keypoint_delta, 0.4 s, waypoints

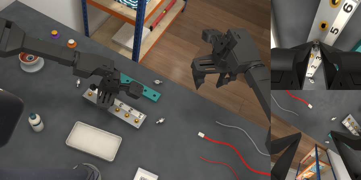R 273 672 468, -5 100 -2, -98 -6 -19, 66. L -31 845 492, 1 100 1, 22 -1 98, 15. Camera 882, 6 84 55, 100 -8 0

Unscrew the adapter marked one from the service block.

R500500500 L500500502474500490525499509
